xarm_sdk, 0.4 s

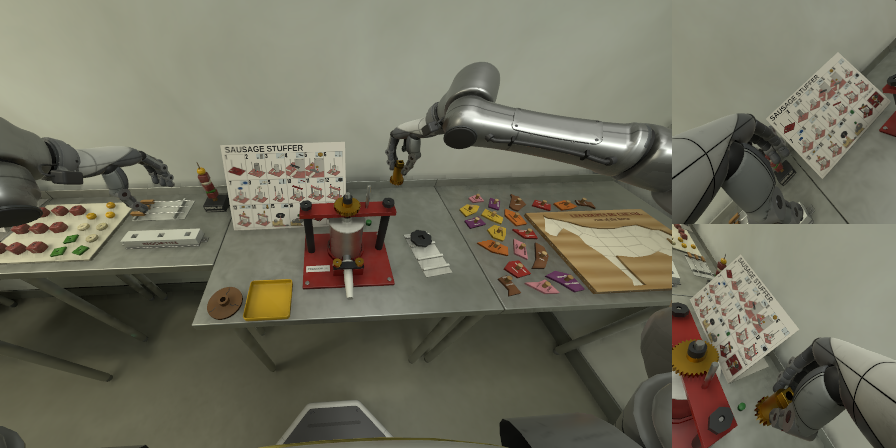R 661 -203 298, 2 0 -100, 86 50 1, 19, tips 16 32 134, 26 66 136, 6 68 136, -11 47 60. L 558 379 314, 17 -5 -98, -95 26 -17, 60, tips 12 -13 134, 25 -89 135, 7 -89 136, -11 -90 132. Base. Head -3 46. Camera 136 -4 635, 69 -4 -72, -5 -100 0
right.set_servo_cartesian([661.4, -203.2, 298.2, 179.2, 0.7, 120.2])
right.set_gripper_position(153)
right.move_thumb(15.5, 32.1, 133.9)
right.move_index(25.7, 66.1, 135.6)
right.move_middle(6.1, 67.7, 135.8)
right.move_ring(-10.6, 46.8, 60.3)
left.set_servo_cartesian([558.3, 378.8, 313.8, -170.0, 0.0, -105.2])
left.set_gripper_position(494)
left.move_thumb(12.3, -12.5, 134.2)
left.move_index(25.2, -89.2, 135.3)
left.move_middle(6.6, -88.8, 135.7)
left.move_ring(-11.3, -89.7, 131.8)
base.move(0.0, 0.0, 0.0)
head.move(-3.1, 46.0)

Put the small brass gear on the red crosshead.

right.set_servo_cartesian([621.0, -131.0, 341.8, 179.2, 0.4, 120.4])
right.set_gripper_position(31)
right.move_thumb(15.5, 51.1, 127.9)
right.move_index(24.1, 57.2, 132.6)
right.move_middle(5.9, 56.9, 131.5)
left.set_servo_cartesian([558.1, 379.1, 313.8, -170.0, 0.0, -105.2])
left.move_thumb(12.3, -11.8, 134.2)
left.move_middle(6.6, -89.5, 135.5)
left.move_ring(-11.2, -89.9, 131.9)
base.move(0.0, -0.1, 0.0)
